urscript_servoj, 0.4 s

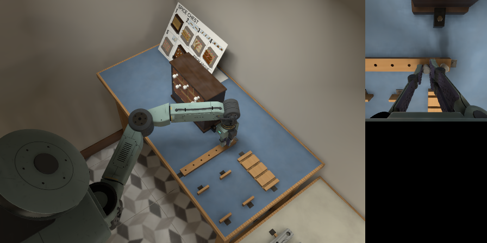R joints -40 103 92 73 -103 -92 58, 837 36 48, 0 0 -100, 100 0 0, 15. Torso joints 596. Base. Camera 217 -504 1339, 34 47 -82, 81 -58 0
servoj([-0.7050, 1.7994, 1.6086, 1.2764, -1.8006, -1.6053, 1.0037])
rq_move(223)
set_torso([0.596])
set_base([0.000, 0.000, 0.0000])

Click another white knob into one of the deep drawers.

servoj([-0.8628, 1.8782, 1.5341, 1.4827, -1.7996, -1.5299, 0.9404])
rq_move(254)
set_torso([0.598])
